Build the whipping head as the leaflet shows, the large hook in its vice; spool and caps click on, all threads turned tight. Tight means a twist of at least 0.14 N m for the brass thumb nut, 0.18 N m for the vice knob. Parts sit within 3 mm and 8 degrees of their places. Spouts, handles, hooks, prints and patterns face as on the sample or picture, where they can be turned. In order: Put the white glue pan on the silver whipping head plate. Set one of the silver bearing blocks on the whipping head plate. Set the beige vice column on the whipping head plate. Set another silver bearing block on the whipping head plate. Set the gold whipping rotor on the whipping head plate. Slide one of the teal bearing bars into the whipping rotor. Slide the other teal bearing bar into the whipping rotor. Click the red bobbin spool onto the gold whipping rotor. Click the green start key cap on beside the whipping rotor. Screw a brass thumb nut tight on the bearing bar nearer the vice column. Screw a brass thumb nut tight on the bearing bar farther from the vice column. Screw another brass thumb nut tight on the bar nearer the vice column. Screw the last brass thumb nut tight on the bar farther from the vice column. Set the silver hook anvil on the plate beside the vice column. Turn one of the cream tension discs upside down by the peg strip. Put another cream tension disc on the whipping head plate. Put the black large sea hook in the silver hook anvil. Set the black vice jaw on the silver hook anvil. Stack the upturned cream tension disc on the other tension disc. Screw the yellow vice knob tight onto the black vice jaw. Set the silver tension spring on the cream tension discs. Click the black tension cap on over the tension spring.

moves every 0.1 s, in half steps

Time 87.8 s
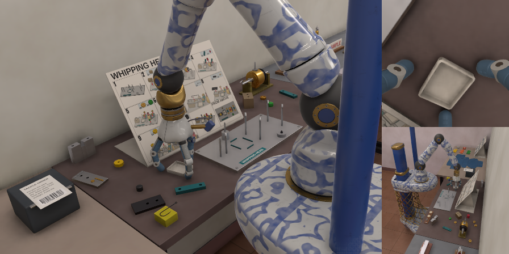C527 R477643474500600500446500416082t500451647i542524647m457524647e512513443

Rt500504500i496498500m504498500
Rt500505500
Rt500505500i496498500m504498500
Rt500505500i496497500m504498500
Rt500505500i496497500m504497500
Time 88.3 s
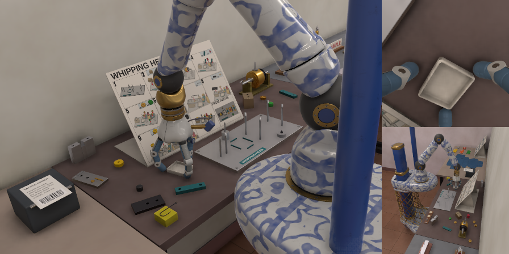C527 R477643474500600500446500416071t500457647i538522647m462522647e512513443

Rt500506500i496497500m504497500
Rt500506500i495498500m504497500
Rt500506500i495498500m505498500
Rt500506500i499500500m501500500
Rt500506500
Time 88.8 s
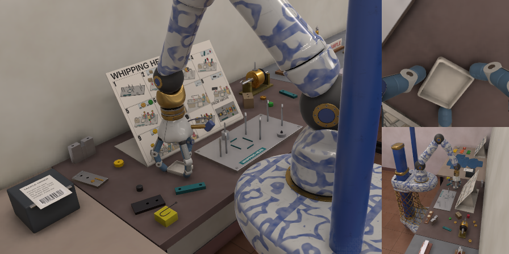C527 R477643474500600500446500416060t500467647i535520647m464520647e512513443

R500500500t500506500
Rt500506500
Rt500502499i498499499m502499499
Rt500504498i493496498m507496498
Rt500507497i488493497m512493497
Rt500509497i487493497m513493497
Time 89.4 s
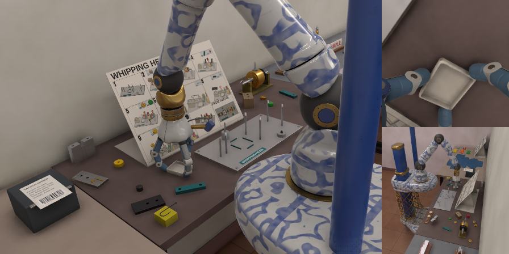C527 R477643474500600500446500416055t500472646i534519646m466519646e512513443

hold
hold
R500488500
R500474500m512495497
R502458501500502500500
R503444503500504500500
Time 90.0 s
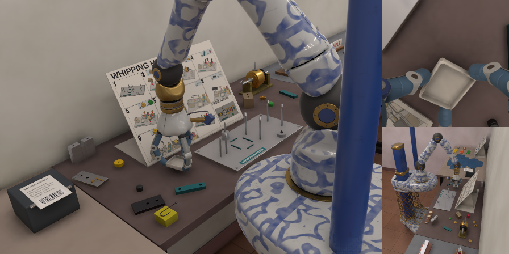C527 R477637474500600500445500416055t500472646i534519646m466519646e515510441

R510428507500506500500
R522420512500508500500
R541422524500508500500
R561430536500508500500
R576452546499508498500i487495497
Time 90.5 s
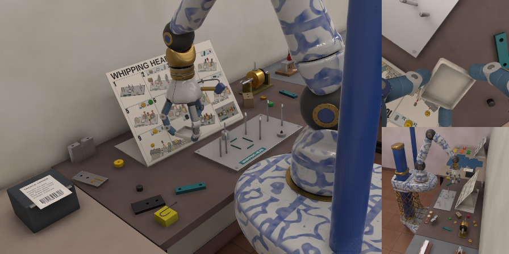C527 R487617480499600500440500420055t500472646i534519646m466519646e530502436

R585472551499508498500
R591490552501508498500
R593502553501508498500
R589516552501508498500
R582530550500508500500
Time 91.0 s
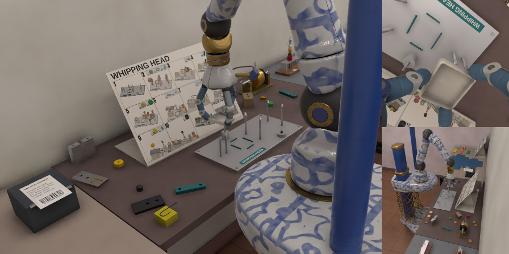C527 R510617494500600500434500425055t500472646i534520646m466519646e538500439

R569550542500508500500
R554564532501508498500
R532566519501506498500i487495497m513495497e467524545
R518558511502506501500
R507546504
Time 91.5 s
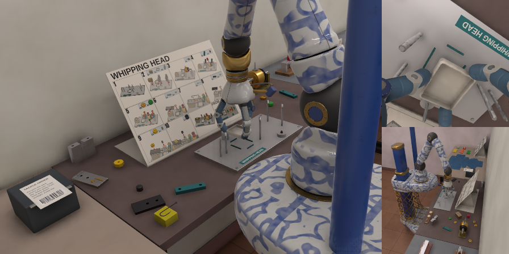C527 R521633500500600500429500429055t500472646i534520646m466519646e533505450

R504532501
R500516500501502498500
hold
R500500500500500500500
hold
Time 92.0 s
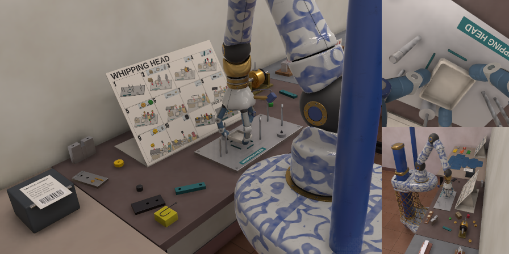C527 R521636500500600500429500430055t500472646i534520646m466519646e531507453

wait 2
R502502501
R504506501t500506498i487496497m514496497
R504510501
R504510501
R502508501
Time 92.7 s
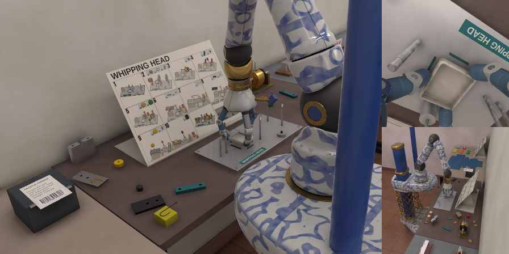C527 R522637501500600500429500430055t500472646i534520646m466520646e531508455

R502508499498498501500
R502510499
R502510501
R500510500
R500508500
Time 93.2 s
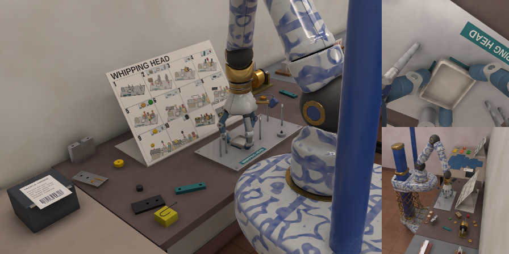C527 R522640500500600499430499429055t500473646i534520646m466520646e530509457

R500506500
hold
R500500500
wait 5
Rt500503499i490497498m509497498
Rt500501500i497499500m503499500
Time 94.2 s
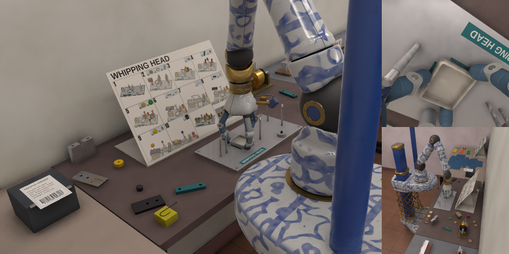C527 R522640501500600499430499429055t500473646i534520646m466521646e530509457

Rt500499500i501500500m499500500
Rt500498500i501501500m499501500
Rt500498500i501501500m499501500
Rt500497500i502501500m498501500
Rt500490501i505503500m495503500
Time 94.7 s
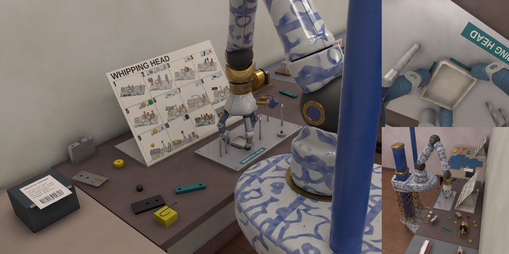C527 R522640501500600499430499429060t500471645i536522646m464522647e530509457

Rt500480501i508504500m491505500
Rt500484501i506503500
Rt500491500i502501500m493503500
Rt500499500i498499500m497501500
Ri499499500m500499500
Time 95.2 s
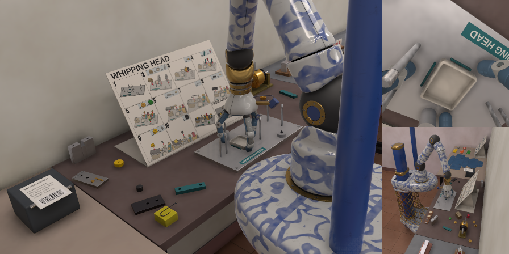C527 R522640501500600499430499429083t500453647i543525647m455526647e530509457

Rt500505500i495497500m506496500
Rt500508499i491494499m511493499
Rt500510498i488493498m514492498
R498496499t500504499i492495499m509495499
R498478499t500493501i506503501m496503501
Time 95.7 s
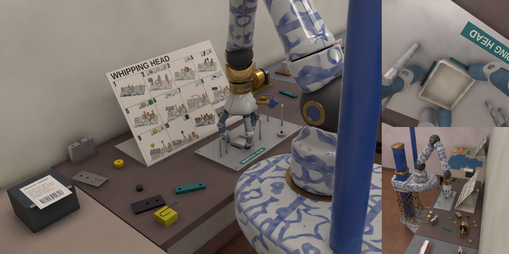C527 R522640501500600499429499429062t500462645i534519646m464519646e531509457

R497462497i507505501m494505501
R497470495i507506501
Ri502502500m498501500
hold
R498498499
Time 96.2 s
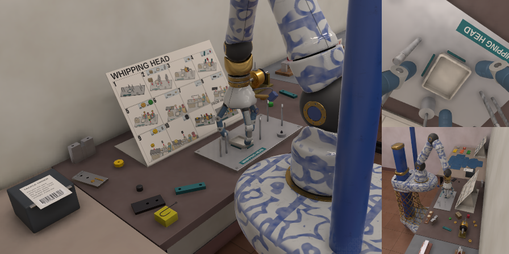C527 R522635500500600499429499429077t500454647i541524647m459523647e532507453

R477484485m501500500
R448468469
R431460458
R426458459
R419470455
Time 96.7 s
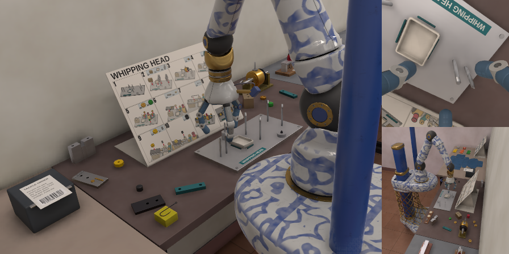C527 R507626492500600499429499429077t500454647i540524647m460524647e532503444

R409486446500502500500t500498500i501500500m498500500
R407498445500506500500t500492500i506503500m494503500
R411500448499512502500t500487500i511506500m489506500
R413500449499524502500t500487500i511507500m489507500e464508473
R407498445501538502500t500492500e460510466
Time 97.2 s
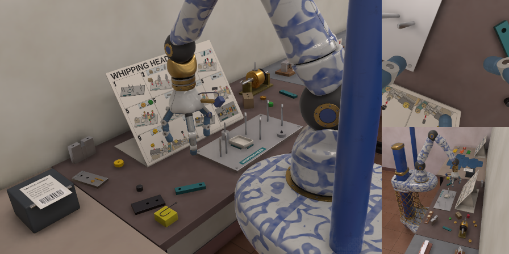C527 R486626479500600500423500436099t500442647i549528647m451528647e525504437

R404498442501546504500e458512463
R404500442501550504500
R402500450501550504500i501500500
R396498456503550505500
R392498476503550505500
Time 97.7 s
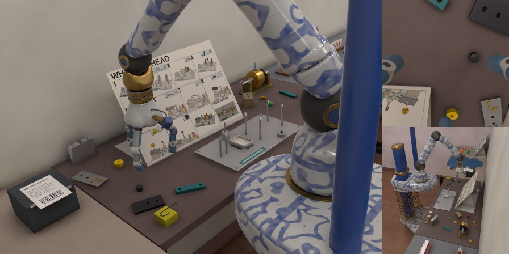C527 R457625464498600503402498479106t500439647i553531647m447531647e512509428

R392500499500550506500
R395500527500550506500
R401500551500550506500
R410500568500548506500
R417500581502548509500
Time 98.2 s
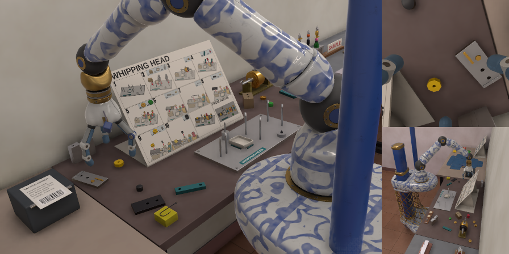C527 R431625474496600505403495523106t500439647i553531647m447531647e495524429

R422500586502550509500e448574537
R424500587502550509500
R427502582500546508500
R438504574500542508500
R453506557500532506500
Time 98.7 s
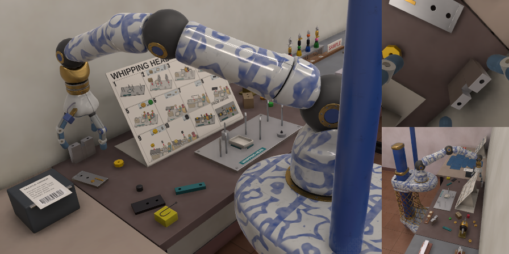C527 R412626493493599507420490559106t500439647i553531647m447531647e483546442

R468510541501522504500
R483508524501512504500
hold
R501498504
hold
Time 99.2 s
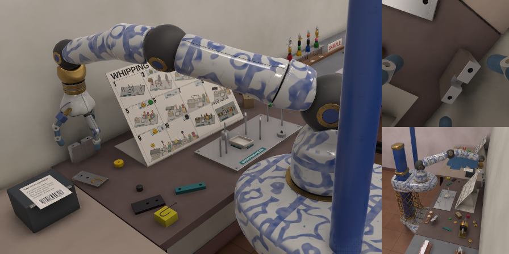C527 R409627497492599508425488565106t500439647i553531647m447531647e481554448

hold
hold
R502518499
R502536499500498500500
R501540498
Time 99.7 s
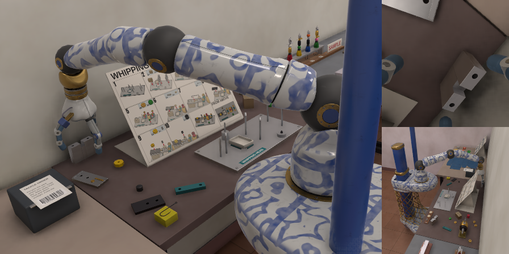C527 R409632497491599508425488565106t500439647i553531647m447531647e481555447

R501534498
R501520498
R500508500
hold
Rt500505500i496498500m504497500
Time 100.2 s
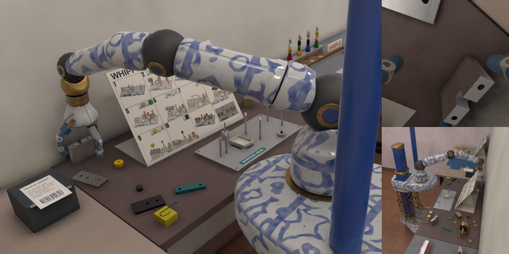C527 R409636497491599508425488565106t500439647i553531647m447531647e481557447

hold
Ri496498500m504497500
Rt500502500i496498500m504498500
Ri496498500m504498500
Rt500502500i496498500m504498500
Rt500503500i496497500m504498500
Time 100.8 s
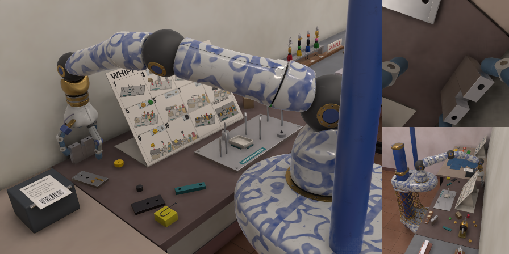C527 R409636497491599508425488565092t500444647i546527647m454527647e481556447

Rt500503500i496497500m504498500
Rt500503500i496497500m501500500
Rt500504500i500501500m499500500
Rt500504500
Rt500504500
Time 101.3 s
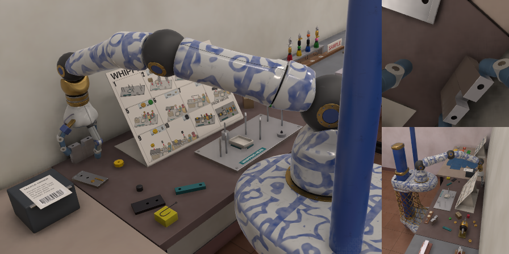C527 R409636497491599508425488565087t500450647i545526647m454526647e481556447

Rt500505500
Rt500505500
Rt500505500
Rt500505500
Rt500505500
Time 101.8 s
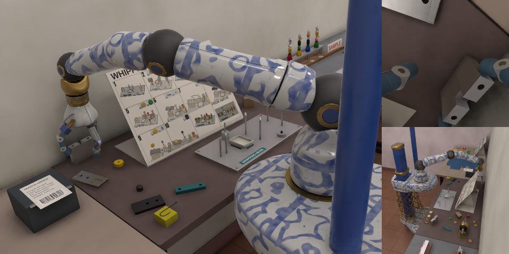C527 R409636497491599508425488565083t500457647i545527647m454526647e481556447

Rt500505500
Rt500505500
Rt500506500
Rt500506500
Rt500506500
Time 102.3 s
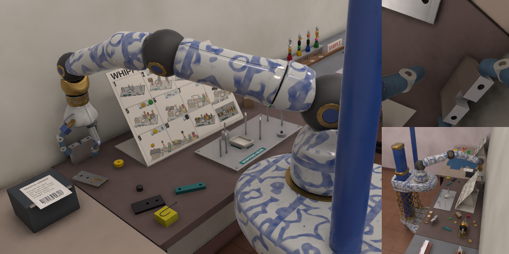C527 R409636497491599508425488565077t500466647i545527647m454526647e481556447

Rt500506500
Rt500506500
Rt500506500
Rt500506500
Rt500506500
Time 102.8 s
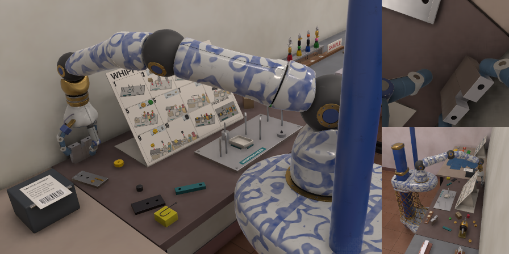C527 R409636497491599508425488565071t500475647i545527647m454526647e481556447

Rt500506500
Rt500506500
Rt500506500
Rt500506500
Rt500506500
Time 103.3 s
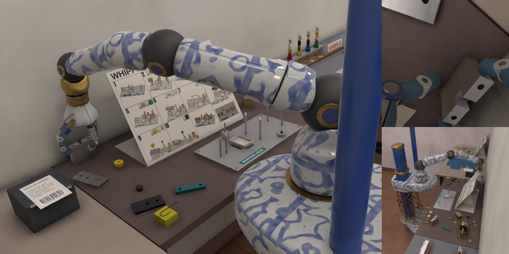C527 R409636497491599508425488565064t500484647i545527647m454526647e481556447

Rt500506500
Rt500506500
Rt500506500
Rt500506500
Rt500504498i494496500m507497500
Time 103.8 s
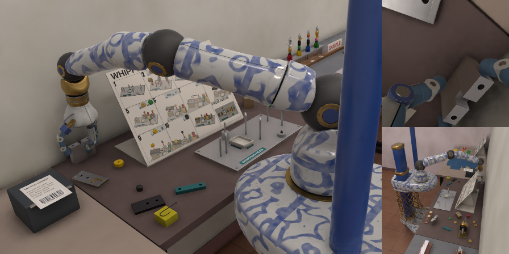C527 R409636497491599508425488565058t500494647i545527647m454526647e481556447

Rt500508494i485491498m515492498
Rt500513490i477486495m524487495
Rt500512491i475487494m525487494
Rt500506496m525490495
Rt500501499
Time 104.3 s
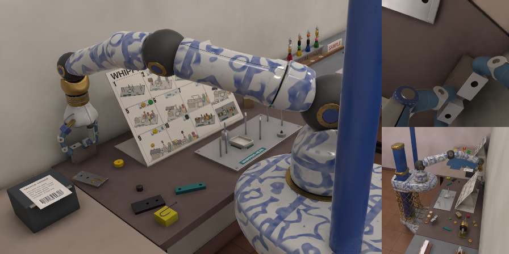C527 R409636497491599508425488565051t500507638i543518646m457518646e481556447

hold
hold
hold
R501488498500498500500m524493495
R503474497500496500500
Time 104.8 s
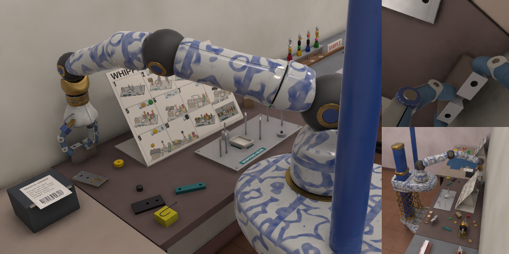C527 R409635497491599508424488564049t500505639i543518646m457518646e481556447

R514458487501492498500
R526450474501486498500i476493495
R539442457501478498500
R552440448499474498500e534408445
R560438440499472498500
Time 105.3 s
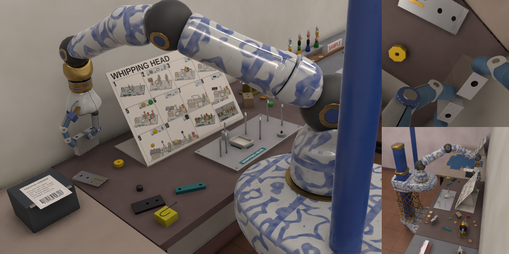C527 R417623489491599507415489552049t500505638i543518646m457518646e486539438

R568436436499470498500
R577438440499468498500
R584444451499468498500t500502499
R592452468499470496500
R600460484499470496500
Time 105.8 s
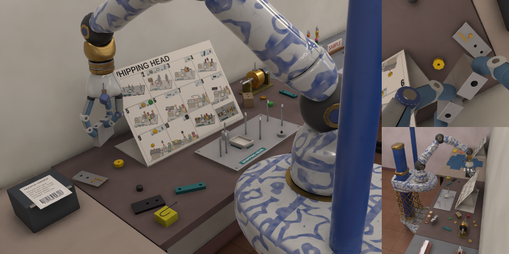C527 R434609476490599504405489530049t500505638i543517646m457518646e504515428

R606472507499468498500
R608484524499468498500
R606492538499470498500
R604496545499470498500
R604498550499470498500
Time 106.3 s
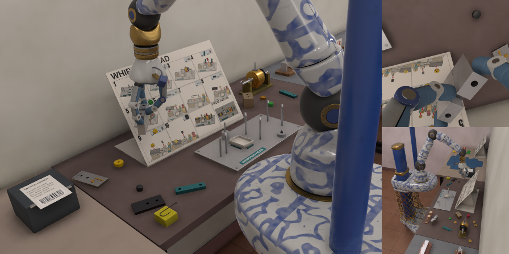C527 R464604482491600501400491500050t500505638i543517646m457518646e523504431

R605498548498470499500e544484514
R604498545500470500500
R603498547500470500500
R601498547501470498500
R603498547501470498500
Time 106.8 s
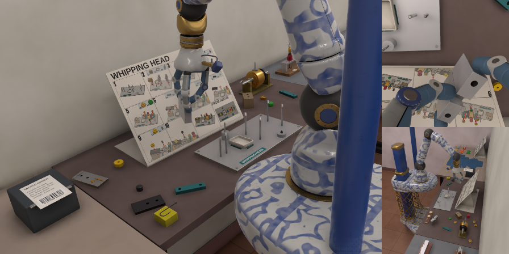C527 R491604494490600498404490473049t500505639i543517646m457518646e534501435

R602500545500470500500
R601500547500468500500
R601500547500468500500
R601500547500470500500
R597506546499472502500
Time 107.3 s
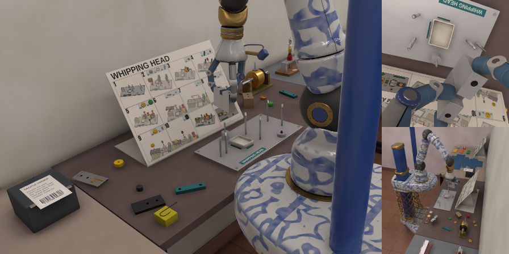C527 R518604506491599495415489448049t500505639i543517646m457518646e540500441

R590512542499472502500
R574522533500476500500i477493495
R556530524500480500500m523493495
R533532515500486500500
R516528509500490500500
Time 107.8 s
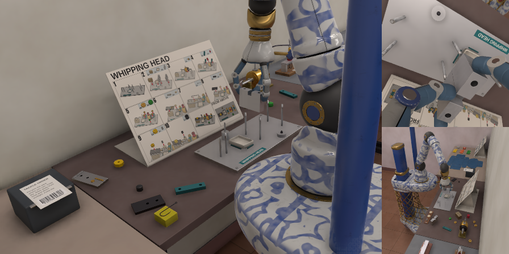C527 R535611514491599492427488432049t500505639i543517646m457518646e540503451

R504516501
hold
R500498500
hold
hold
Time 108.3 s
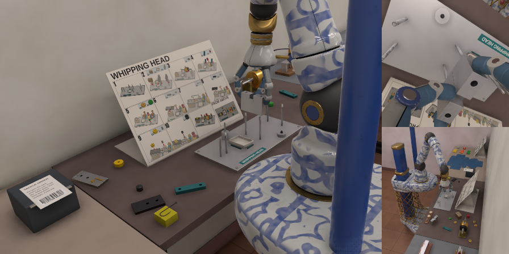C527 R536613514491599492429488431049t500505639i543517646m457518646e539504452

hold
R493500494508500494500
R489502489516500488500
R491500487513500489500
hold
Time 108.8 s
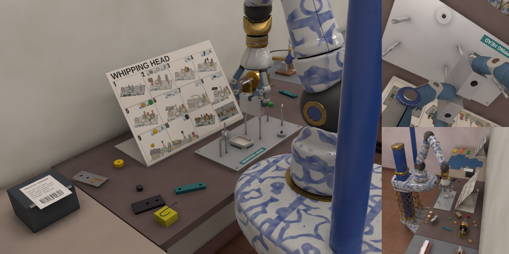C527 R534613513497600500428497430049t500505639i543517646m457518646e540502447

hold
hold
hold
R500504500
R500508500
R500510500
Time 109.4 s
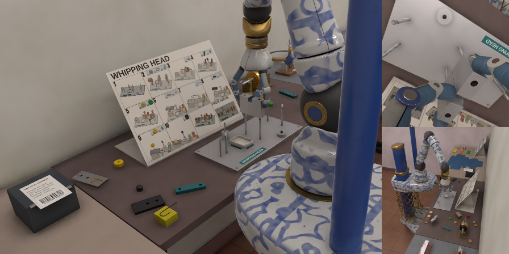C527 R534614513497600500428498430049t500505639i543517646m457518646e539502448

R500508500
R500508500m523492496e489504503
R500508500
hold
Rm523493495
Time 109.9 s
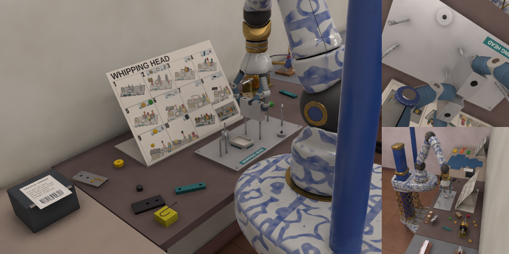C527 R534616513497600500428498430049t500505639i543517646m457517646e537503449

hold
hold
R500510500
R500520500t500503498m523494495
R500532500i477492495
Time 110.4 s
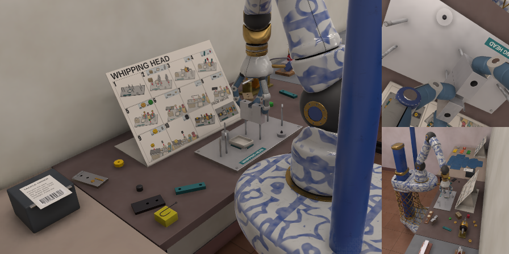C527 R534619513497600500428498430049t500505639i543517646m457517646e537504450

R500536500
R500542500
R500542500
R500540500
R500532500m523493495
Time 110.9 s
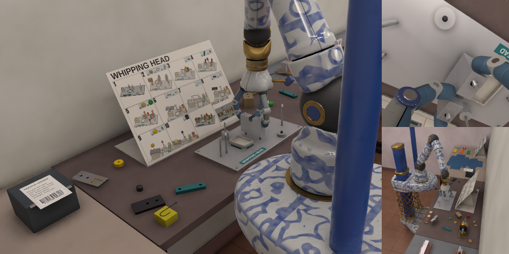C527 R534630513497600499428498430049t500505639i543517646m457517646e534508457

R500522500
R500514500
hold
hold
R500498500
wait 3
R500500500t500504497i481493497m519493496
Rt500501499i492497499m508497499
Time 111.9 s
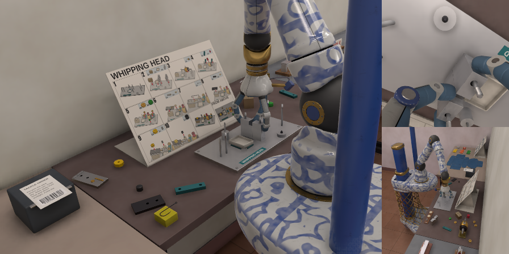C527 R534633513497600500428498430049t500505638i543517646m457517646e533509459

Rt500499500i501500500m499500500
Rt500498500i501501500m499501500
Rt500498500i501501500m499501500
Rt500497500i501501500m499501500
Rt500494501i502504500m497504500
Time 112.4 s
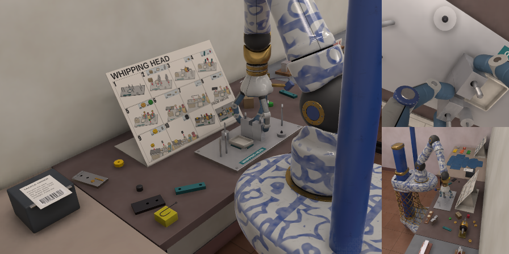C527 R534633513497600500428498430051t500503638i546518646m454518646e533509459

Rt500481505i506509500m494509500
Rt500473507i510512500m490512500
Rt500465506i513512500m488512500
Rt500469502i514511500m486511500
Rt500468500i515510500m486510500
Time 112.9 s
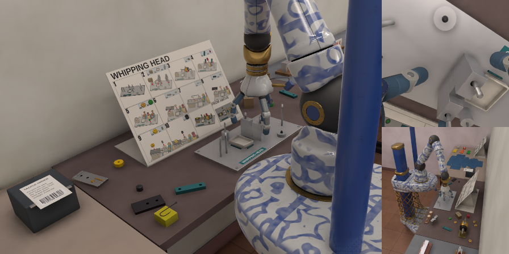C527 R534633513497600500428498430099t500464646i560533646m441533647e533509459

Rt500479500i509507500
Ri503503500m497502500
Rt500496500i498500500m502499500
Ri497498500m503498500
Rt500499500i496498500m503498500
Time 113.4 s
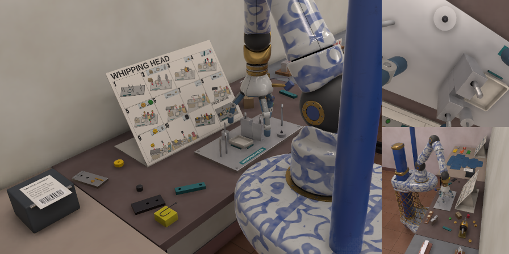C527 R534633513497600500428498430125t500443647i567539647m433538647e533509459

Ri496498500m503498500
Ri496498500m504498500
Ri497498500m504498500
Ri497498500m504498500
Ri497498500m504498500
Ri496498500m504498500
Ri496498500m504498500
Ri496497500m504498500
Ri496497500m504498500
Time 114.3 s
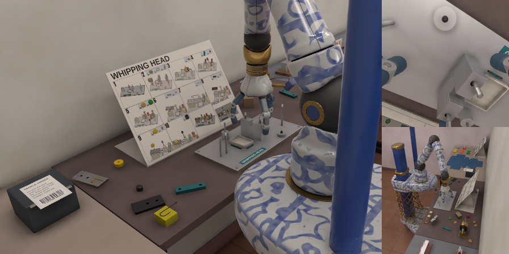C527 R534633513497600500428498430107t500442647i555531646m446532647e533509459

Ri496497500m504498500
Ri496498500m504498500
Ri496498500m503498500
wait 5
R500484500
R498468499i497499500m502499500
